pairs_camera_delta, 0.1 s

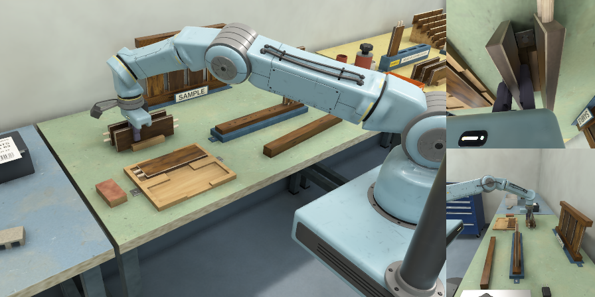R -248 -41 1086, -2 85 53, -59 -44 67, 11. Base. Camera 592, 2 -84 -53

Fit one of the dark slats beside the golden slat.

position x=+0 y=-5 z=-3 rotation rx=+0.1 ry=-0.1 rz=+0.1 grip=-11 | base forward=+0 left=+0 turn_left=+0.0
